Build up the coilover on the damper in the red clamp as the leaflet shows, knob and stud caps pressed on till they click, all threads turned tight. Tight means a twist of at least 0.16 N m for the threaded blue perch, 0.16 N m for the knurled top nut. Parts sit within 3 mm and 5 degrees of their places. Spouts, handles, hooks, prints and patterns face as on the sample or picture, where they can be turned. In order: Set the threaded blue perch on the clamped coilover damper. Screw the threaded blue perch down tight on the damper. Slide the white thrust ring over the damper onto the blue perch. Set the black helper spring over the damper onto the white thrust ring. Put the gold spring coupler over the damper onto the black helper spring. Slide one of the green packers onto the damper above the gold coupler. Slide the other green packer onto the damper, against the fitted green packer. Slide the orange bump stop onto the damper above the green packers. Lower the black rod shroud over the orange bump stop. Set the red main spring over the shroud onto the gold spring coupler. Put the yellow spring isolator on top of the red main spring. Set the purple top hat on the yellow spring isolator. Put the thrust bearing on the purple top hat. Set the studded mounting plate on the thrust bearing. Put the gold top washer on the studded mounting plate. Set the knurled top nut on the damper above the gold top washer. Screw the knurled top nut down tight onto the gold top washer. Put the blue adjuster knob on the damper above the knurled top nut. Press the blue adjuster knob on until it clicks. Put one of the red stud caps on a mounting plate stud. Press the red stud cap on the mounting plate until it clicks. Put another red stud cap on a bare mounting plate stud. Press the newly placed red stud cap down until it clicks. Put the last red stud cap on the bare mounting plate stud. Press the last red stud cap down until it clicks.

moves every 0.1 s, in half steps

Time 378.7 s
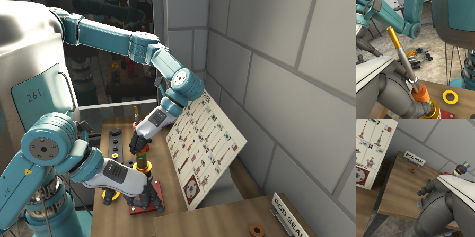C531 R476601332502599514599500484072t515488623i516605624m506544574e399601315 L472601383466592521553500585023t516480624i515427625m506457573e470549452

hold
hold
hold
hold
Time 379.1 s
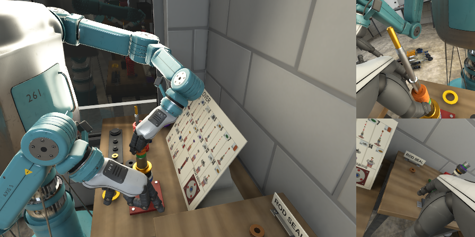C531 R476601332502599514599500484072t515488623i516605624m506544574e399601315 L472601383466592521553500585023t516480624i515427625m506457573e470549452

hold
hold
hold
hold
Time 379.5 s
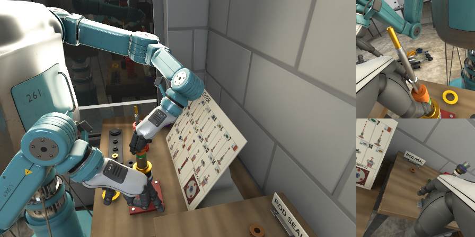C531 R476601332502599514599500484072t515488623i516605624m506544574e399601315 L472601383466592521553500585023t516480624i515427625m506457573e470549452

hold
hold
hold
hold
